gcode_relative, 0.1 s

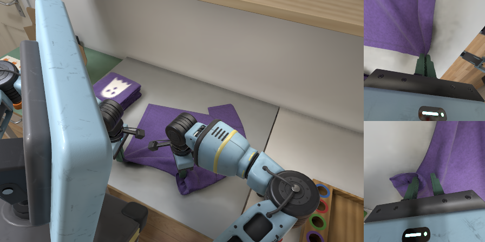R 459 -136 20, -1 0 -100, 79 61 0, 32. L 415 73 28, 0 0 -100, -99 -12 0, 3. Base. Camera 55 -296 743, 62 25 -74, 39 -92 2

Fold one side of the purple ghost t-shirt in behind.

T1 G91 G1 X0.3 Y0.1 Z0.8 A0.0 B0.0 C0.0 S26.5
T2 G91 G1 X0.0 Y0.0 Z0.0 A0.0 B0.0 C0.0 S5.4
